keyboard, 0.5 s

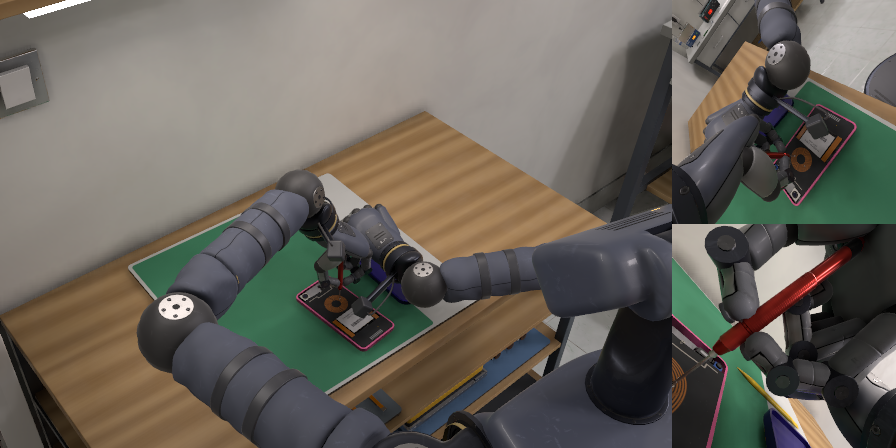R 45 961 1072, -26 64 73, -52 -72 45, 0, tips 35 65 102, 21 42 64, 5 40 64, -10 38 59, -22 38 55. L 27 951 927, -19 98 -4, -89 -19 -42, 0, tips 18 -36 106, 18 -57 108, 6 -45 63, -11 -43 56, -22 -42 51. Base. Camera 1796, 2 66 75, 100 -2 0

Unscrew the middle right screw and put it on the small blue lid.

L> s1 q18
